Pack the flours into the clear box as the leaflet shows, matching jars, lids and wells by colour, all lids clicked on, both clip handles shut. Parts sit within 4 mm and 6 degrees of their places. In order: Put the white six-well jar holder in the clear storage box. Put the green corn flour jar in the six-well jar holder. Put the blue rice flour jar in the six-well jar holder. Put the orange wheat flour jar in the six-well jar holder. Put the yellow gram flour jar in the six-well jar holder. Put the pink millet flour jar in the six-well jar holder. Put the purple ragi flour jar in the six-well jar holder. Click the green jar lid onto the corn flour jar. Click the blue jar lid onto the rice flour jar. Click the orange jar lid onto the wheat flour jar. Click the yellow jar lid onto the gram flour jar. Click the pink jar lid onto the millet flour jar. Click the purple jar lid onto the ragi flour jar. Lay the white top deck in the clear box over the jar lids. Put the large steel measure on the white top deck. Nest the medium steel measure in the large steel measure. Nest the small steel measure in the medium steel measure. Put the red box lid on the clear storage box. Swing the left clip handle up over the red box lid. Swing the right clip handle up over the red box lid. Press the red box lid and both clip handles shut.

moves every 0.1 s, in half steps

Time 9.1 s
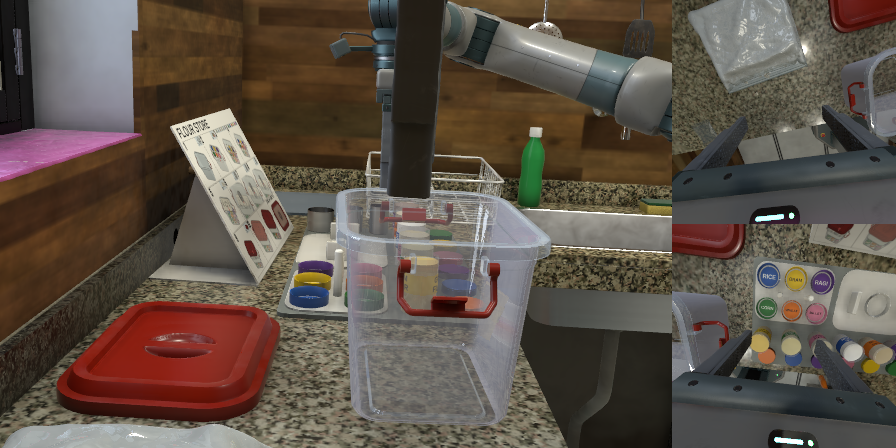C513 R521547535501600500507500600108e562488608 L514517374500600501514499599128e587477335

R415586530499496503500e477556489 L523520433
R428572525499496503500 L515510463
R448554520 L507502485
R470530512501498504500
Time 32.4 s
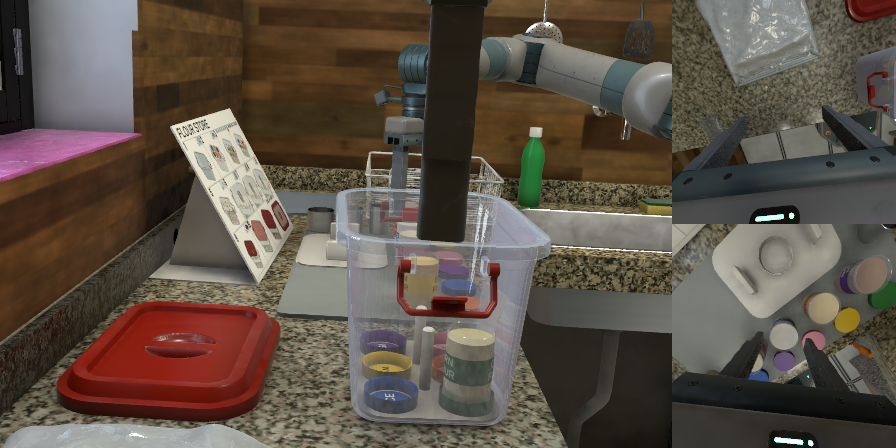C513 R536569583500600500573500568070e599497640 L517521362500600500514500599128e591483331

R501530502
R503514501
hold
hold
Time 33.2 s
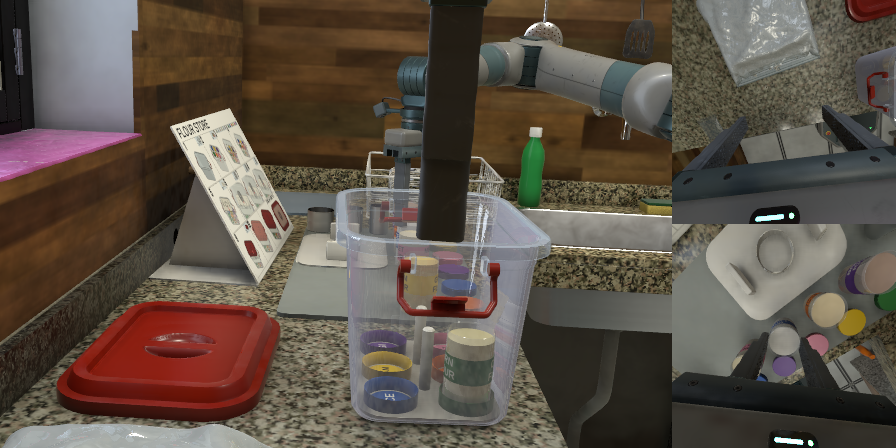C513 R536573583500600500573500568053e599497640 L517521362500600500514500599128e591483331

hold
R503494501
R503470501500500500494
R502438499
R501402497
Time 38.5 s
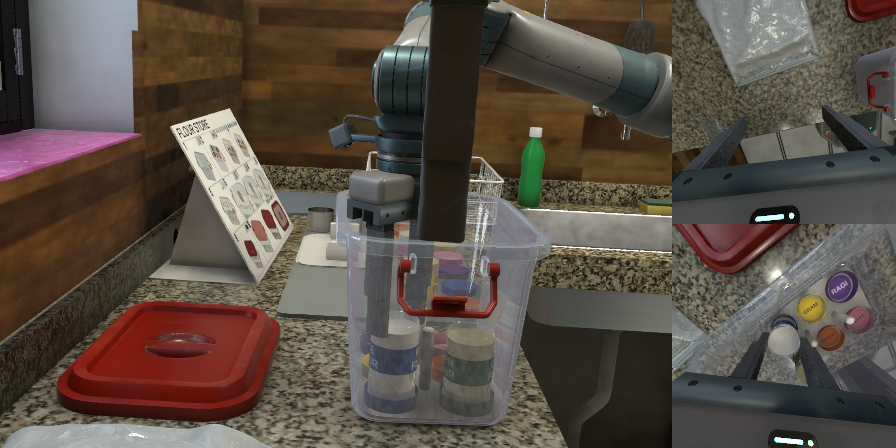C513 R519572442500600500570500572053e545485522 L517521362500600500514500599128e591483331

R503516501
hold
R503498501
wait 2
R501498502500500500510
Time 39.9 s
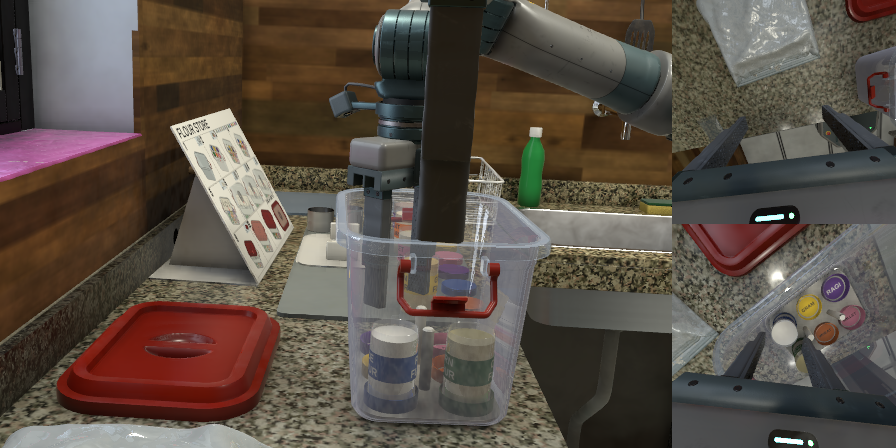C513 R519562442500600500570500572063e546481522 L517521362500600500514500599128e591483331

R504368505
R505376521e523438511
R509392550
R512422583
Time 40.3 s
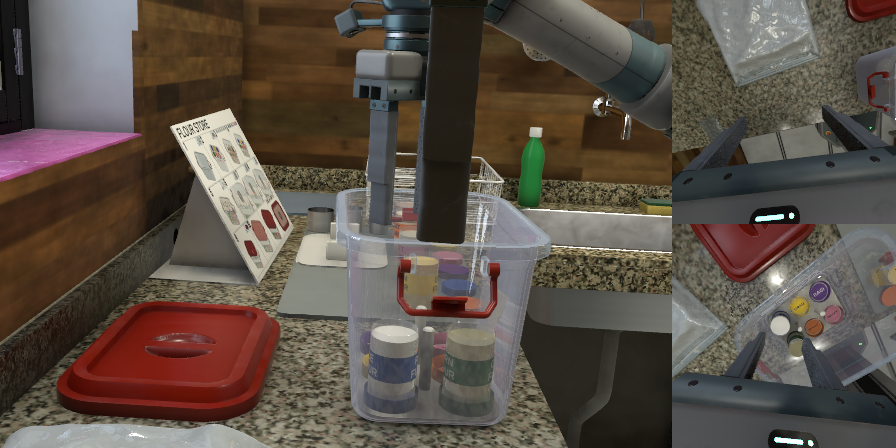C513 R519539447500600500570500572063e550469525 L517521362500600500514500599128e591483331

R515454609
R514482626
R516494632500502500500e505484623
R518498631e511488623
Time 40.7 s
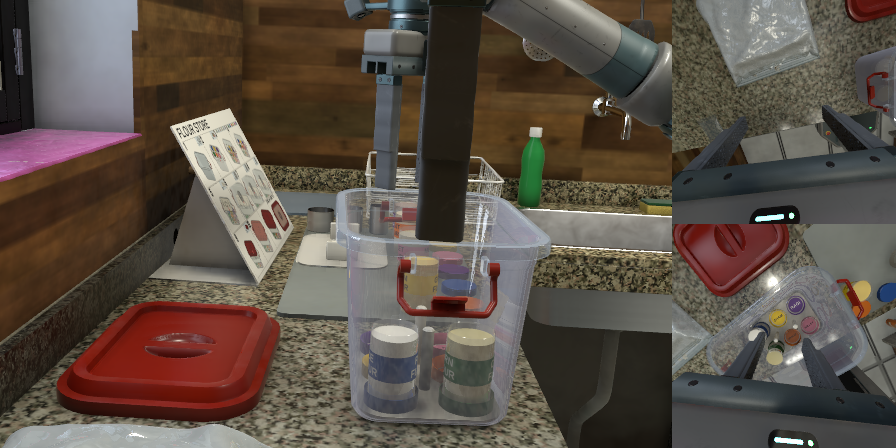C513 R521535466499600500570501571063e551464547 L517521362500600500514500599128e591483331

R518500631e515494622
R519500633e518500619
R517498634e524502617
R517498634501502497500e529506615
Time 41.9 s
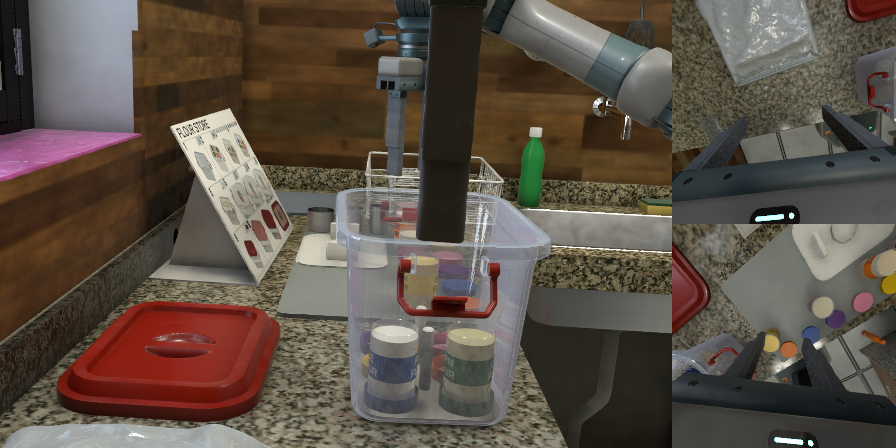C513 R529543538500600500572500570063e571471610 L517521362500600500514500599128e591483331

R518538625e564538588
R516538626500502500500
R516538626
R517538628
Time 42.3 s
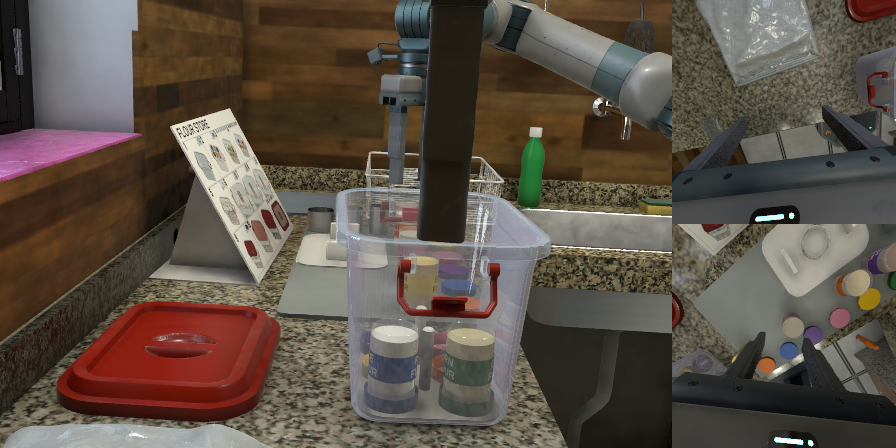C513 R532550560500600499572501569063e584479626 L517521362500600500514500599128e591483331

R517538628e572546566
R516538626e574542559
R516538626e574544555
R516538624502502499500e572544549
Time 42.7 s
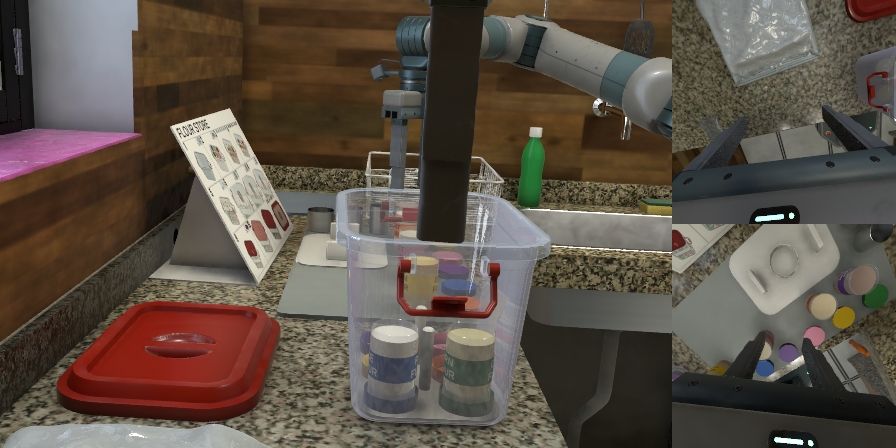C513 R535557583500600499572501569063e598487638 L517521362500600500514500599128e591483331

R516538624e568542542
R515534611e561536534
R513526591e549526525
R510518560
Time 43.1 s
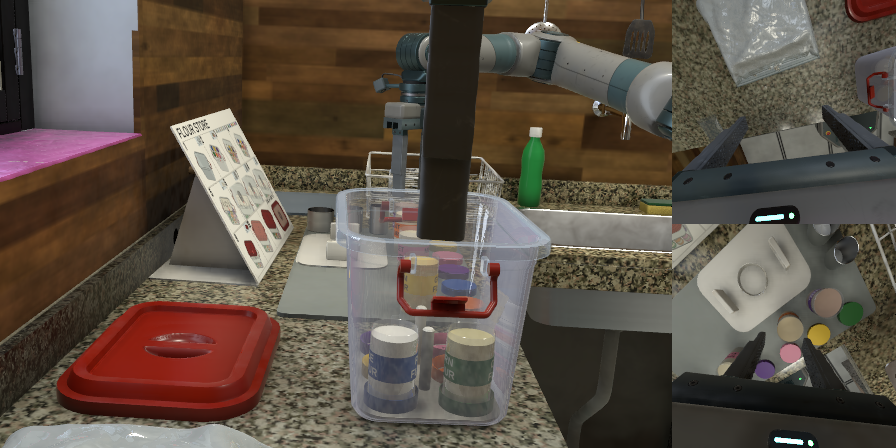C513 R537563602500600499573500569063e610494644 L517521362500600500514500599128e591483331

R504508530
hold
hold
hold
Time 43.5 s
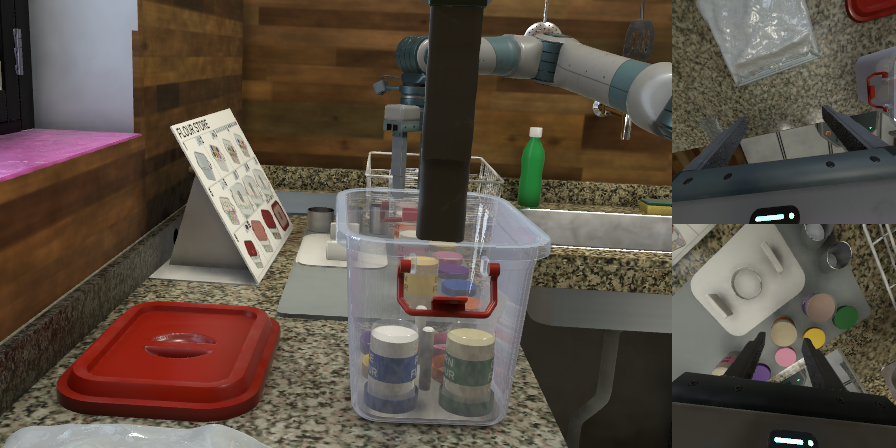C513 R537564604500600500573500569063e612495645 L517521362500600500514500599128e591483331

hold
R502518499501500502507
R500538500
R501550502
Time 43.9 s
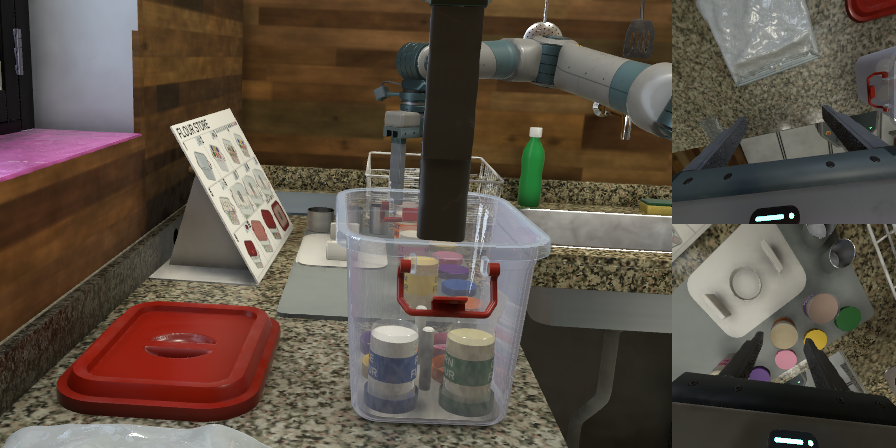C513 R537567604500600500573500569070e612496645 L517521362500600500514500599128e591483331

R501546502
R503530501
hold
hold
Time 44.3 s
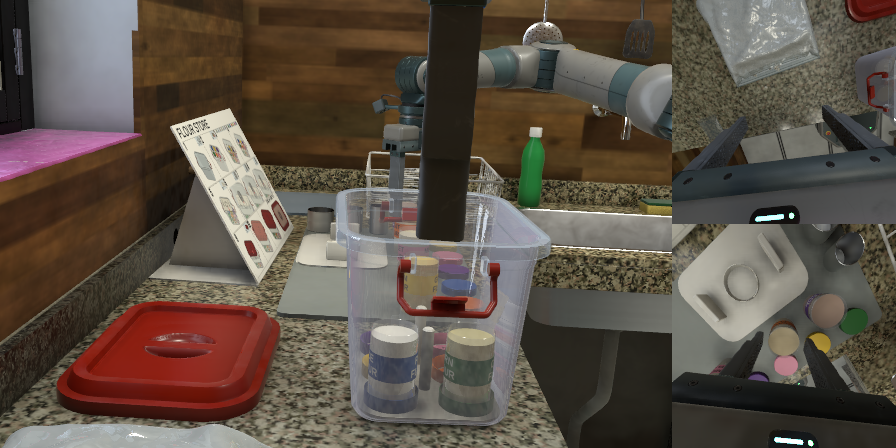C513 R537573604500600500573500569070e611499646 L517521362500600500514500599128e591483331

hold
R502498499500500500479
hold
hold
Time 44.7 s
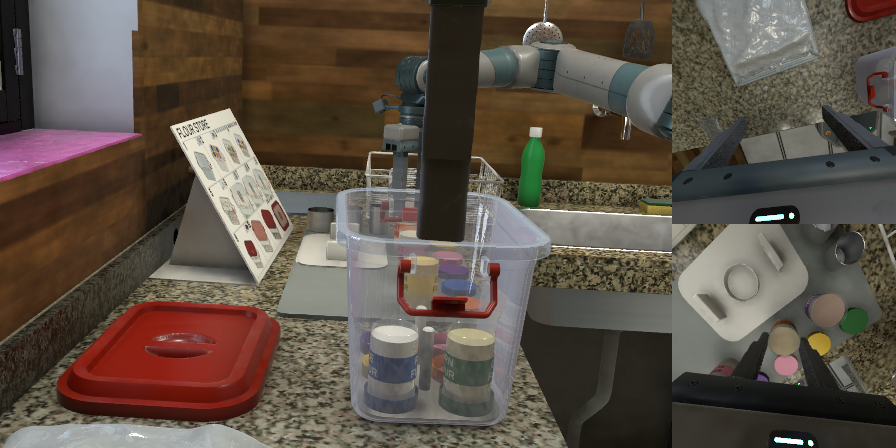C513 R537573604500600500573500569053e611499646 L517521362500600500514500599128e591483331

hold
R502494499
R502472499498500501494
R501442497
R502412482
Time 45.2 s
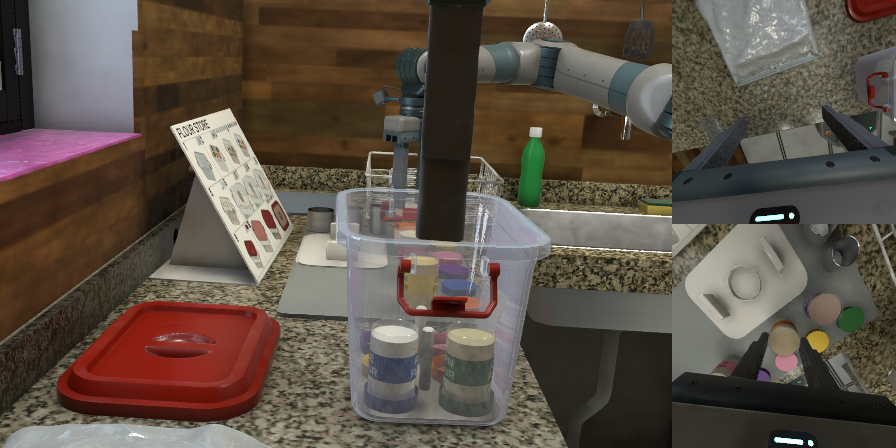C513 R537567604500600500573501569053e612498646 L517521362500600500514500599128e591483331

R502394463e482454485
R504398433e466444476
R504412409e453442468
R505428392e444446462
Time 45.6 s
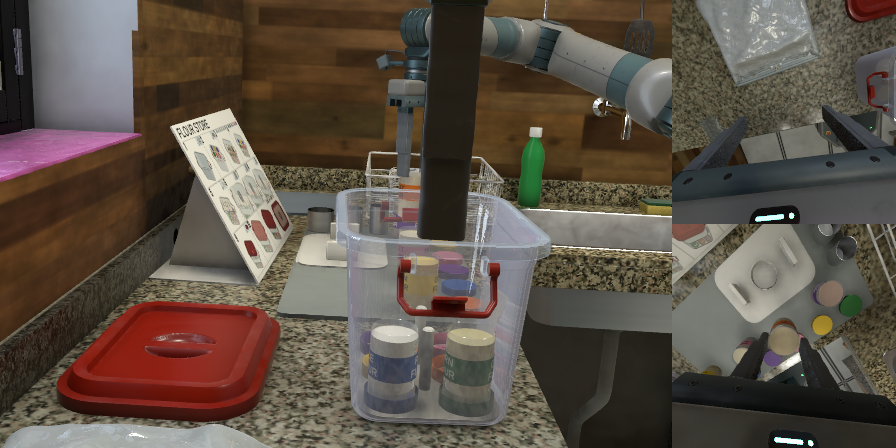C513 R537550591500600500573500569053e607489642 L517521362500600500514500599128e591483331

R505436386e440444455
R506440384500498500500
R505442382
R505446382
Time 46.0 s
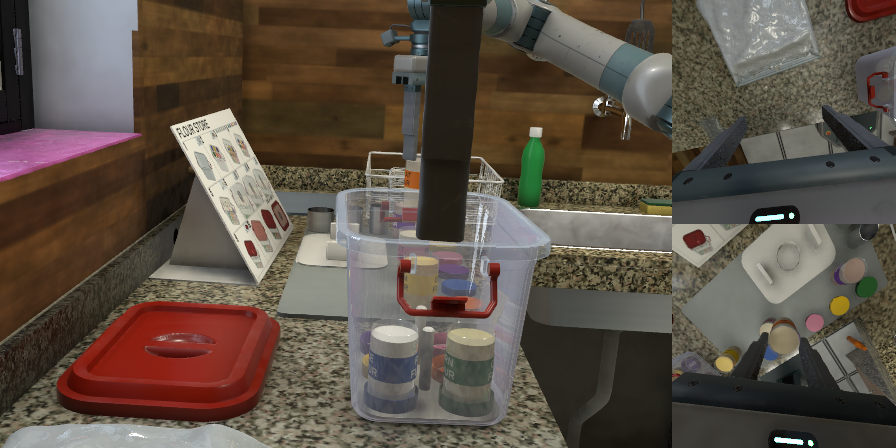C513 R537540570500600501572500569053e597479634 L517521362500600500514500599128e591483331

R505446380e436442433
R505448380497498499500e439442428
R507448379e441442423
R505448382e443446420
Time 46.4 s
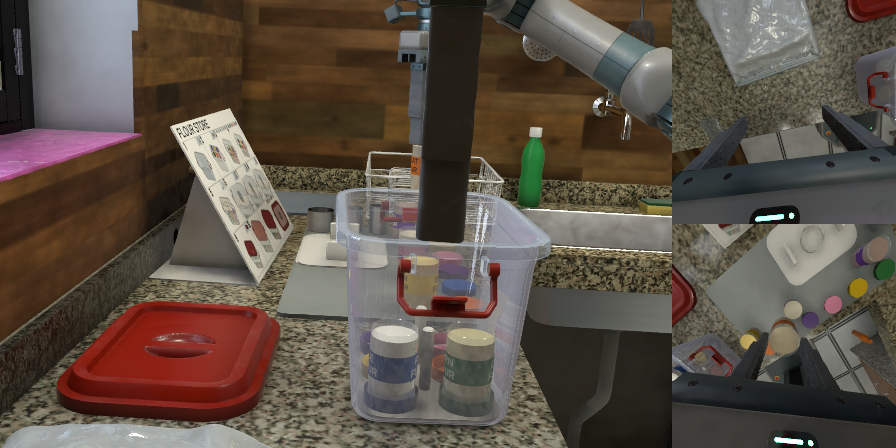C513 R538531549500600500572500570053e586468621 L517521362500600500514500599128e591483331

R505448382e445446415
R505446382e449446410
R505448382501498502500e452450405
R507454379e454454399
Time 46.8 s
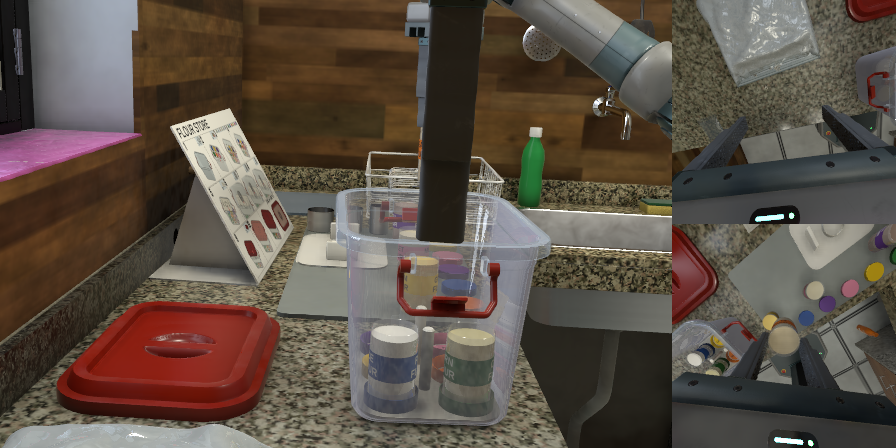C513 R538522527500600501571499570053e577458605 L517521362500600500514500599128e591483331

R506464377498498501500e456460397
R505474375498498501500e457466394
R505486373e457472390
R506494371e460478385
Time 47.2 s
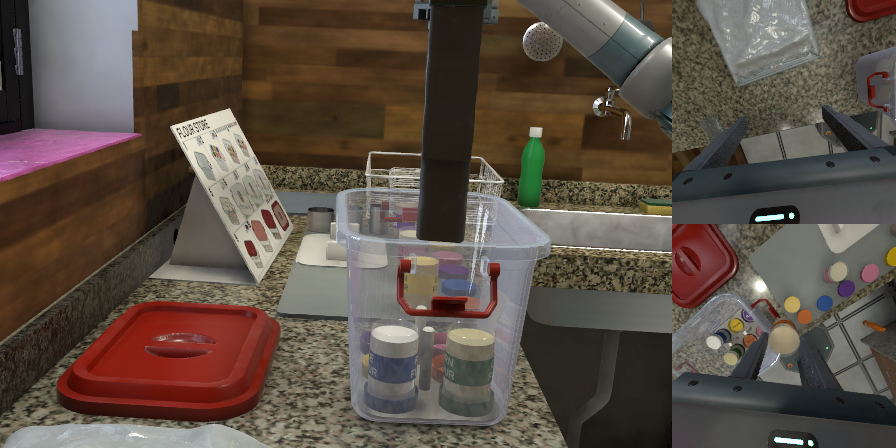C513 R539518504500600501571499571053e569451586 L517521362500600500514500599128e591483331

R506496371498498501500e463484382
R506496371e469488382
R506496371e472492378
R506498373e476496377
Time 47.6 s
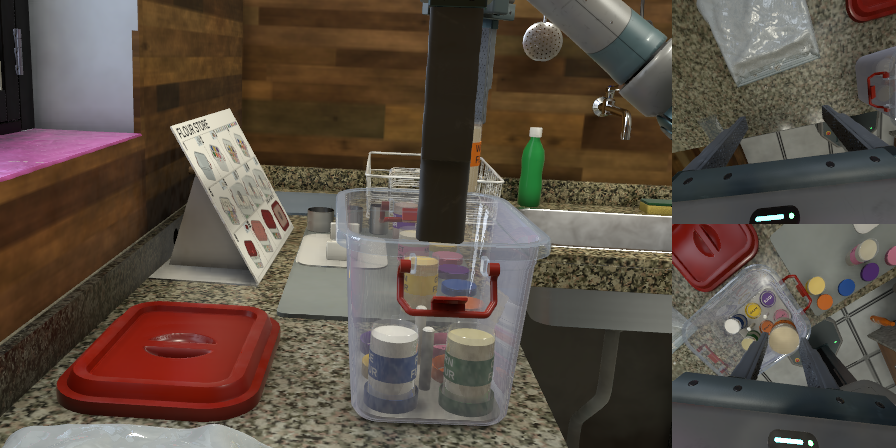C513 R539517480500600500570500571053e563448565 L517521362500600500514500599128e591483331

R506498377e481500379
R507498398498498501500e488504398
R505498422
R504498458
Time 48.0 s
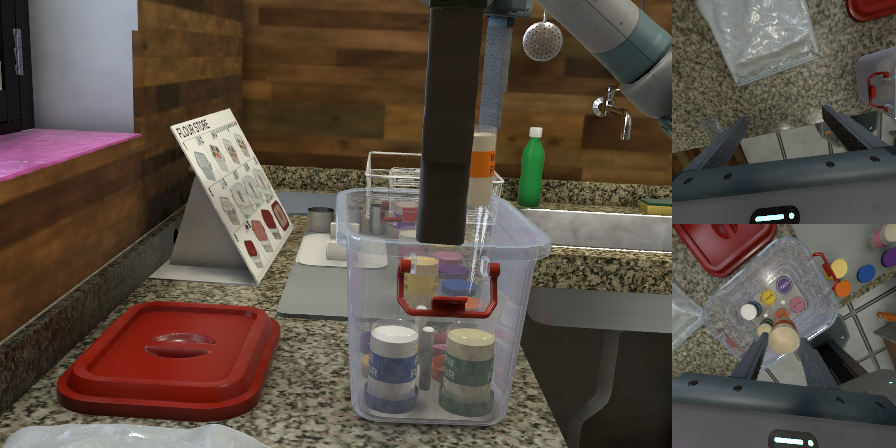C513 R540518462500600500569500572053e561448546 L517521362500600500514500599128e591483331

R503496484
hold
hold
hold
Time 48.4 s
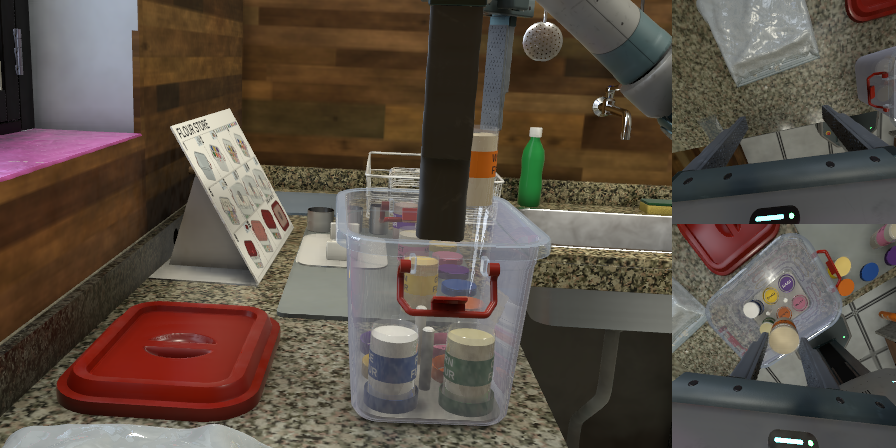C513 R540517461500600500569500572053e561448544 L517521362500600500514500599128e591483331

R503522501
R503548501
R503580503
R503600503e473540495
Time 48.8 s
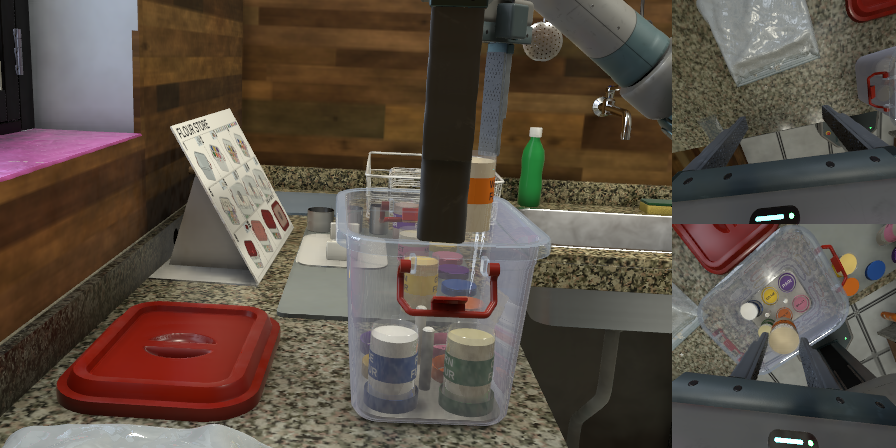C513 R540527461500600500569500572053e559451545 L517521362500600500514500599128e591483331

R503612503e470544492
R505616502e468548488
R505616502e466554488
R503616503e469554485
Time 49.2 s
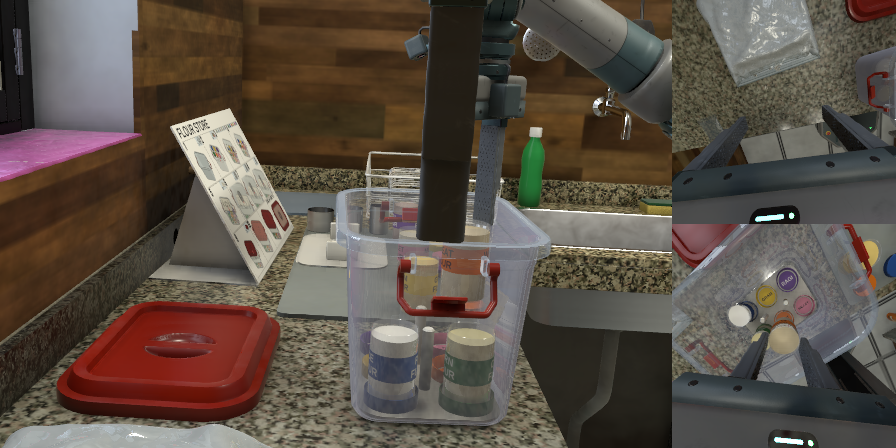C513 R540549461500600500569500572053e553459544 L517521362500600500514500599128e591483331

R503610501e471556483
R503598501
R503574501
R503552503
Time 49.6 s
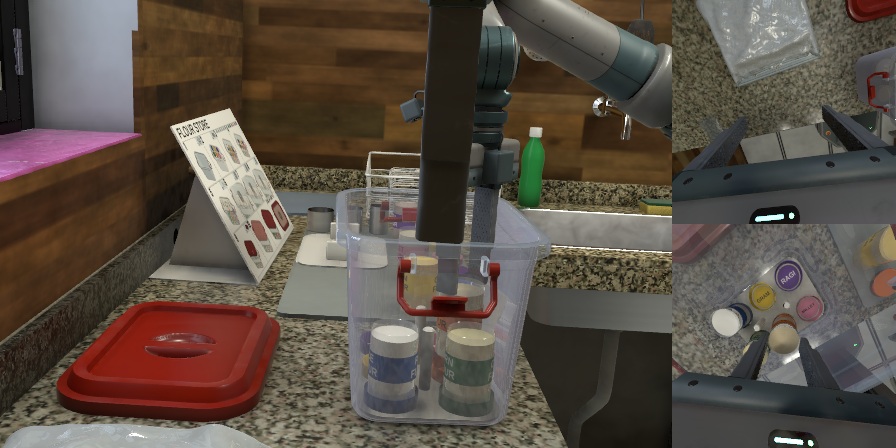C513 R540566461500600500569500572053e549468541 L517521362500600500514500599128e591483331

R503536503
R503528501
R501526502
R501526502
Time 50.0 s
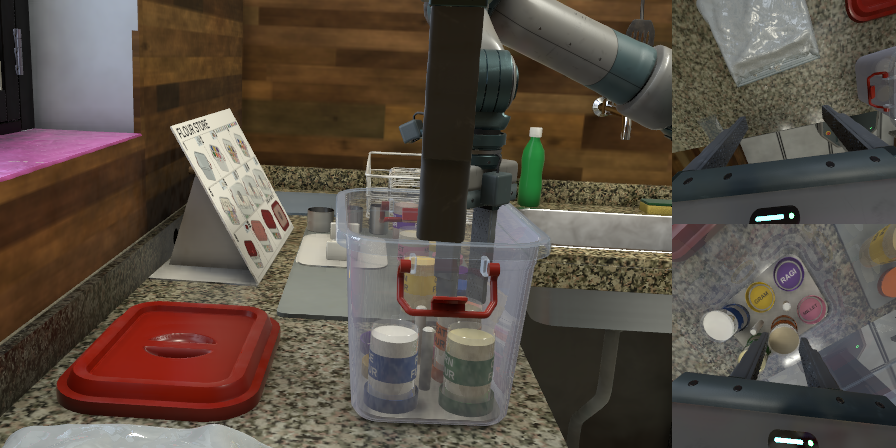C513 R540571461500600500569500572053e547472541 L517521362500600500514500599128e591483331

R501518504
hold
hold
hold
R501498502
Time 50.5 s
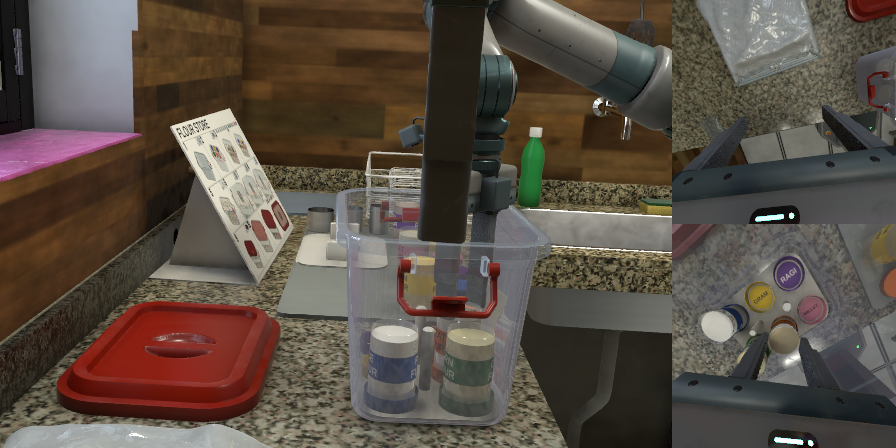C513 R540572461500600500569500572053e547473540 L517521362500600500514500599128e591483331

hold
hold
hold
R503498501
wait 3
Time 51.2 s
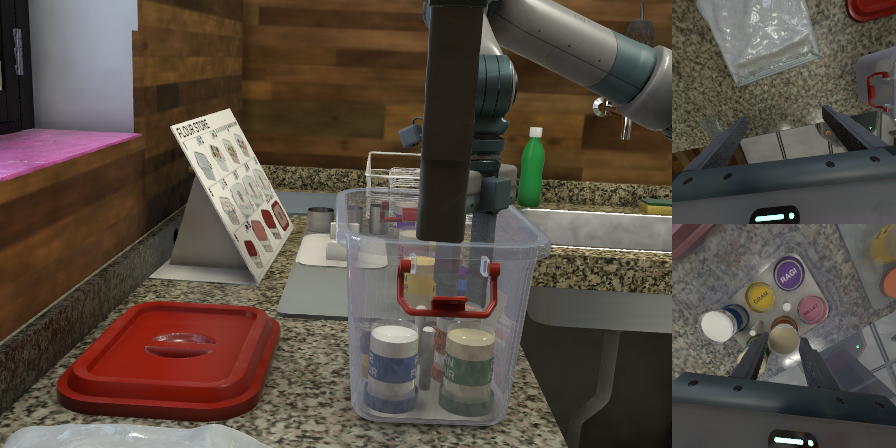C513 R540572461500600500569500572053e547473540 L517521362500600500514500599128e591483331

R503498501500500500510
hold
hold
R503484503
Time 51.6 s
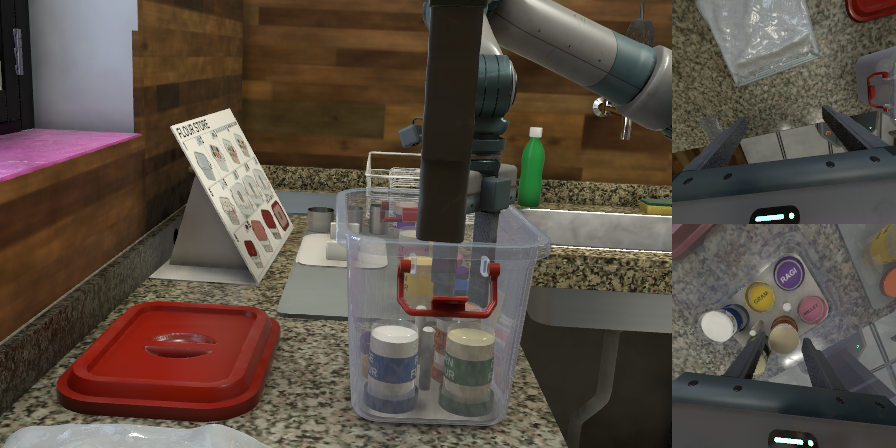C513 R540572461500600500569500572063e547473540 L517521362500600500514500599128e591483331

R501464504
R501430504
R501400502
R503380501
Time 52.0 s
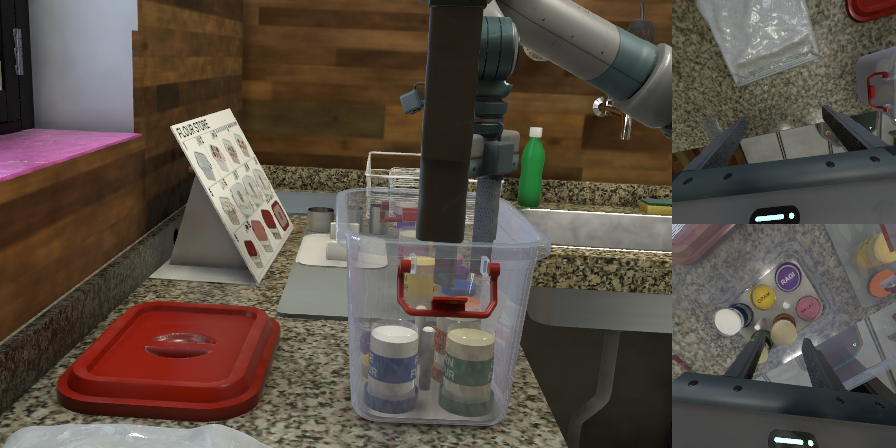C513 R540559461500600500570500572063e549468542 L517521362500600500514500599128e591483331

R503372503e531440510
R501380521500504500500
R499392547500510500500
R494422580500518500500
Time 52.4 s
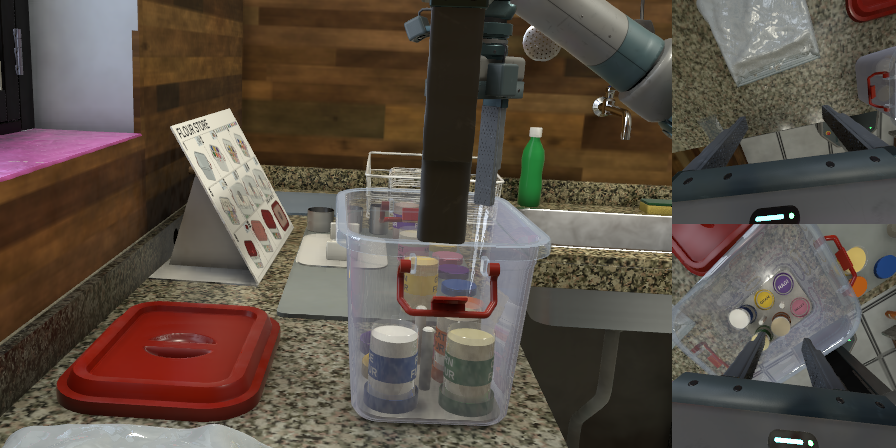C513 R540541464500600500571500570063e555457548 L517521362500600500514500599128e591483331

R491456609500522500500
R490482624502526499500e524488606
R490496629502528499500e527494607
R492498628500528500500e531496606
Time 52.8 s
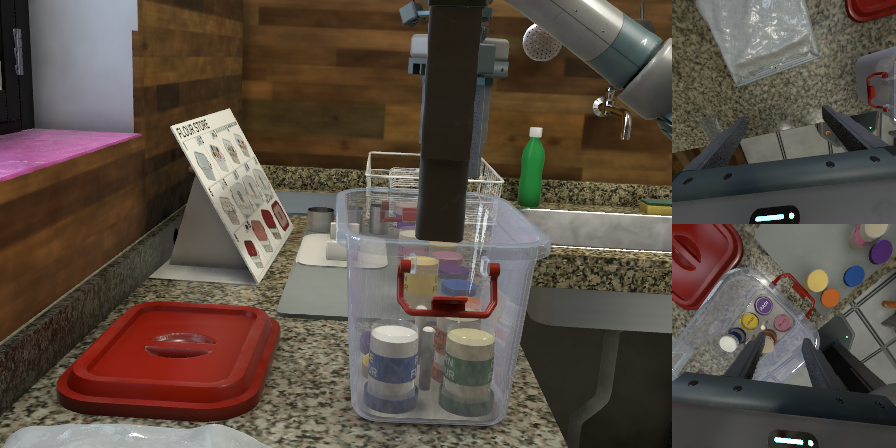C513 R537535488500600500582500557063e560454566 L517521362500600500514500599128e591483331

R490498629500528500500e533502607
R490504629500528500500e534510605
R490514629502528499500e535516600
R492538611502524499500e525526583
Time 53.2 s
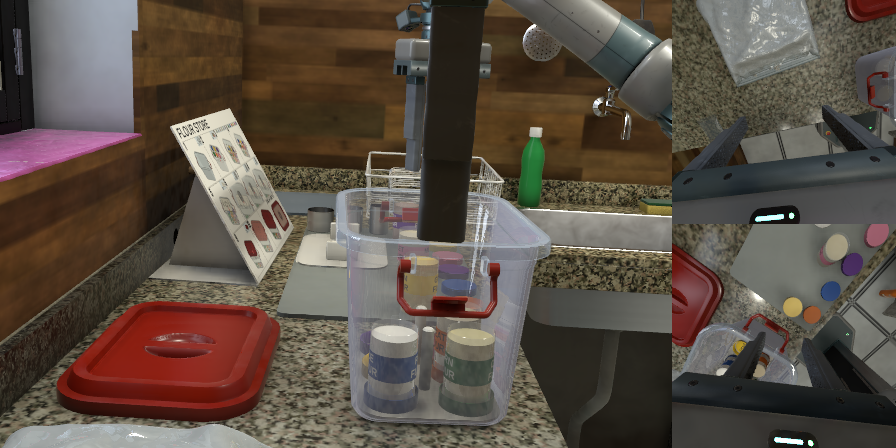C513 R535537510500600499591500542063e566455586 L517521362500600500514500599128e591483331

R495568584502518499500e508538561
R499598551502512499500e487548534
R500614523e470554512
R501606508e466550499
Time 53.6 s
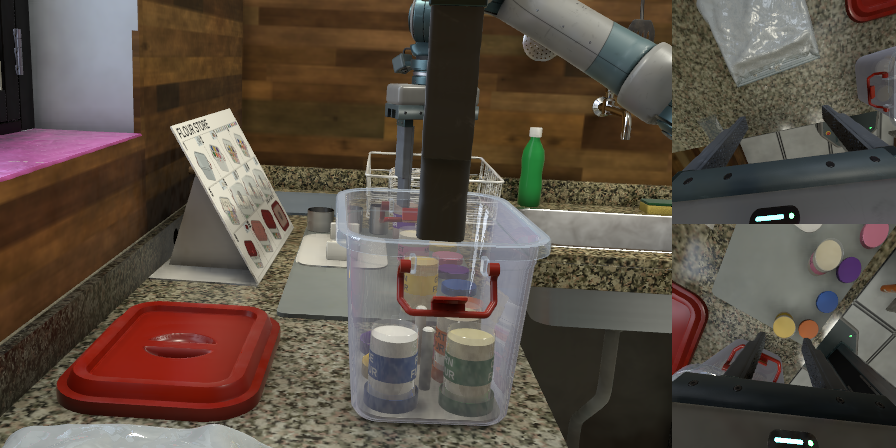C513 R534554519500600500594500535063e566462595 L517521362500600500514500599128e591483331

R503588501e471544495
R503556501e480532496
Re489518498
R503506503
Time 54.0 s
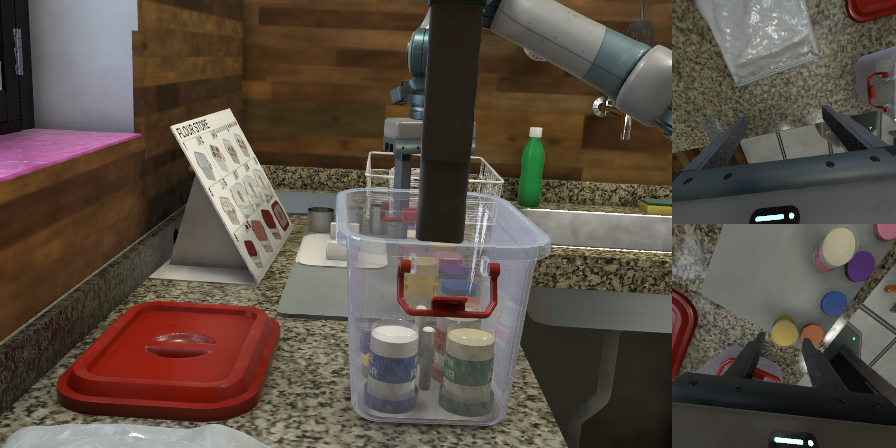C513 R534564519500600500594500535063e562468594 L517521362500600500514500599128e591483331

hold
hold
R503502501500500500507
R501518502
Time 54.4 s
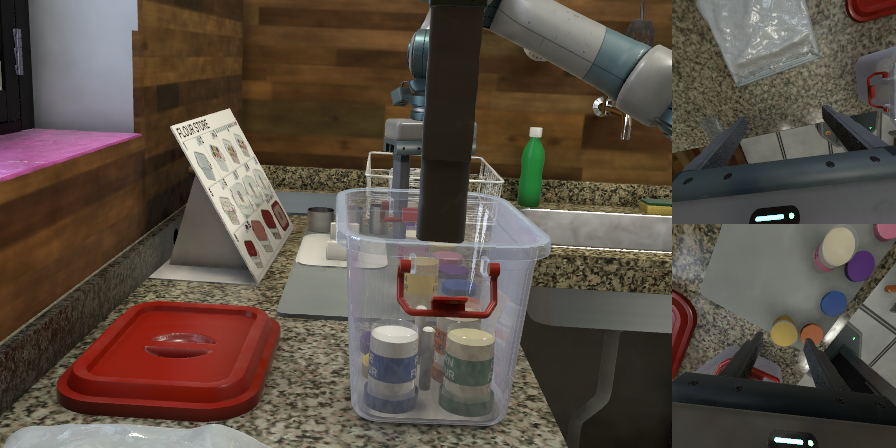C513 R534564519500600500594500535070e562468594 L517521362500600500514500599128e591483331

R501538502
R503548501
R503546501
R503530501e490514495
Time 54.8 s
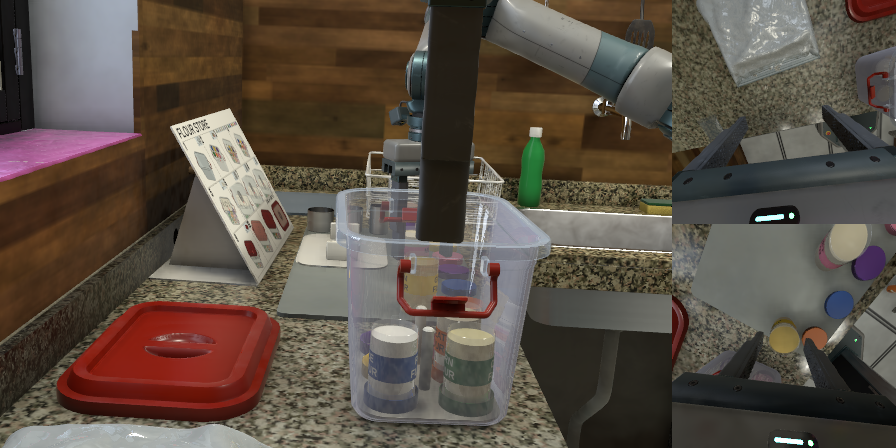C513 R534572519501600500594499535070e560473594 L517521362500600500514500599128e591483331

hold
hold
hold
hold
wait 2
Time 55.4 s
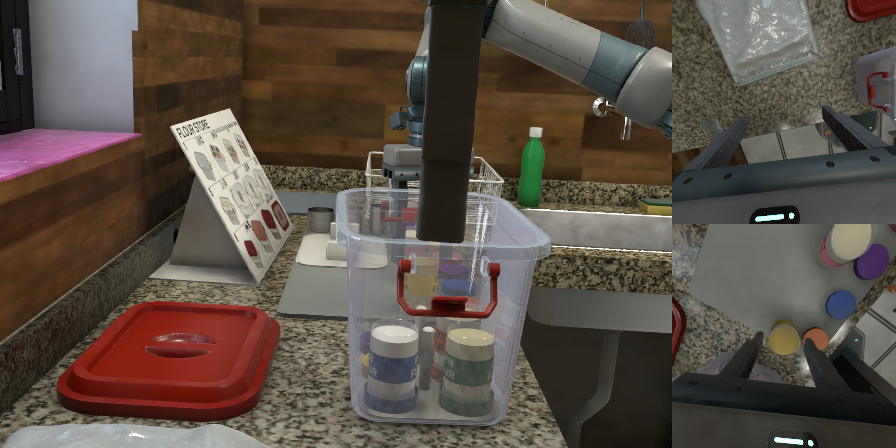C513 R534573519500600500594500535070e559473593 L517521362500600500514500599128e591483331

hold
R501498504
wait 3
R503500501498500501479
hold
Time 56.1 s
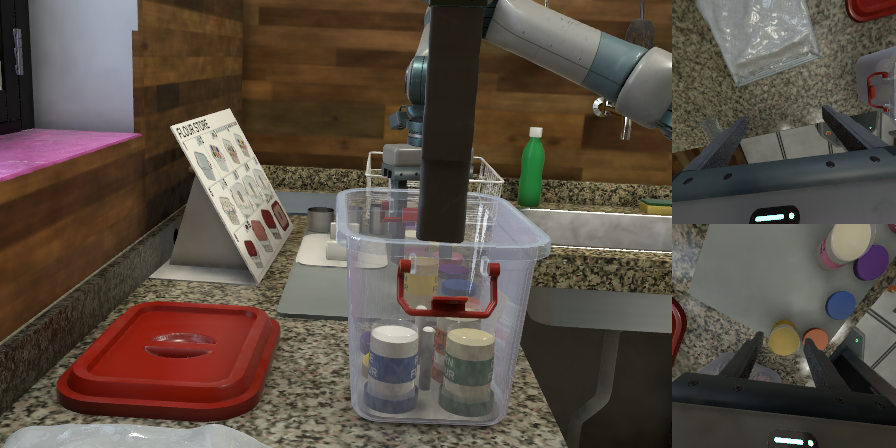C513 R534573519500600500594500535068e559473594 L517521362500600500514500599128e591483331

hold
hold
R503494501
R503472501500500500494
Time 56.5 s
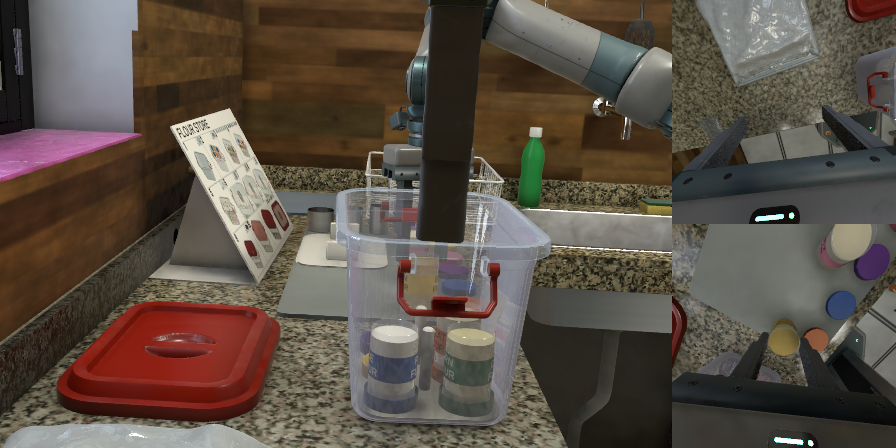C513 R534573519500600500594500535053e559473594 L517521362500600500514500599128e591483331

R503444501
R501412502
R503390501e532446501
R503376501e536440500
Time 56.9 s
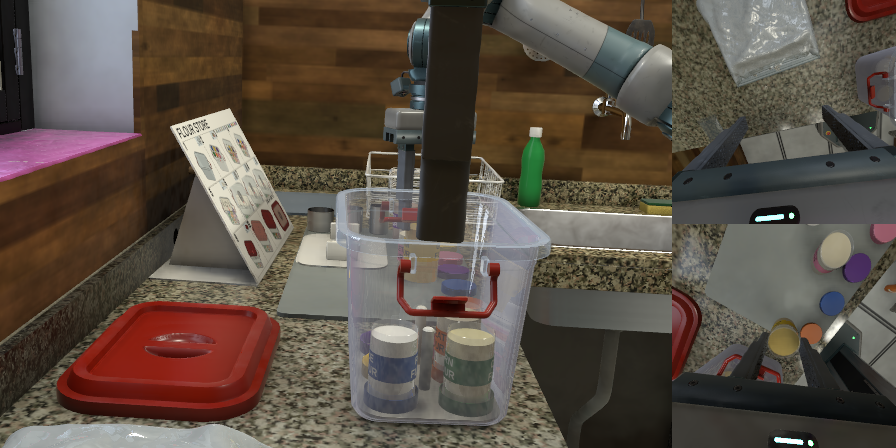C513 R534560519500600500594500535053e564467595 L517521362500600500514500599128e591483331

R504372501e537440498
R503372501e535446496
R503374501e533450493
R502374499e530452489
